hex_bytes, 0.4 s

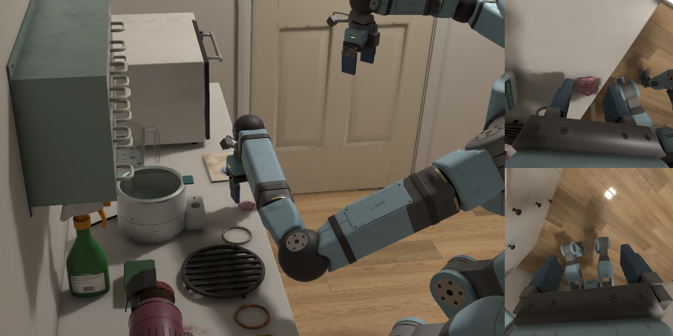R 298 695 1807, 0 100 0, 58 0 81, 94. L 5 919 1494, -1 100 0, 92 1 38, 52. Camera 954, 1 49 87, 100 -2 0

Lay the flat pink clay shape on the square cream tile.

8007FE8008008007FF0007AA7EB8438008007FF72F
